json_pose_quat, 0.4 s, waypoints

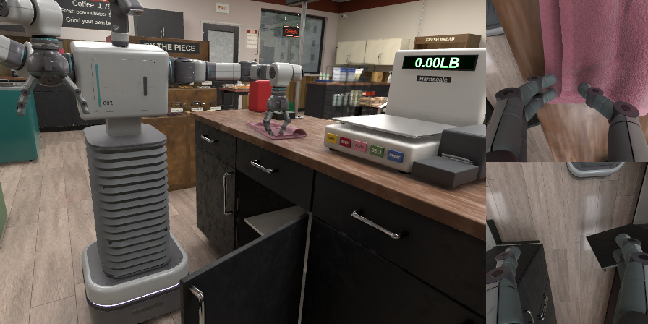R 489 -251 1059, 0 0 -100, 0 100 0, 126, tips 0 -75 146, 12 74 147, -12 74 147. L 429 530 928, 0 0 -100, 21 98 0, 28, tips 0 23 145, 12 -22 147, -12 -22 147. Camera 1464 -238 1185, -82 49 -30, 50 86 3
{"right": {"position": [0.489, -0.251, 1.059], "rotation": [0.001, 0.000, -1.000, 0.001], "gripper": 0.126, "thumb": [0.000, -0.075, 0.146], "index": [0.012, 0.074, 0.147], "middle": [-0.012, 0.074, 0.147]}, "left": {"position": [0.429, 0.530, 0.928], "rotation": [0.001, -0.105, -0.994, 0.002], "gripper": 0.028, "thumb": [0.000, 0.023, 0.145], "index": [0.012, -0.022, 0.147], "middle": [-0.012, -0.022, 0.147]}}

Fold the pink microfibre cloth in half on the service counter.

{"right": {"rotation": [0.000, 0.000, -1.000, 0.001]}, "left": {"position": [0.430, 0.530, 0.924], "rotation": [0.000, -0.099, -0.995, 0.001], "gripper": 0.019, "thumb": [0.000, 0.018, 0.145], "index": [0.012, -0.017, 0.147], "middle": [-0.012, -0.016, 0.147]}}
